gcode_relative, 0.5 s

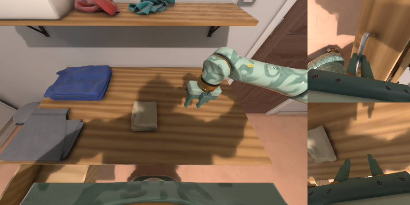R 432 -171 923, 1 10 -99, 1 -99 -10, 45. L -74 477 661, 69 1 -73, 73 1 69, 12. Base. Head 0 54. Camera 154 0 1328, 58 0 -81, 0 -100 0

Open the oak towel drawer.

T2 G91 G1 X-24.9 Y0.1 Z0.0 A0.0 B0.0 C0.0 S0.5
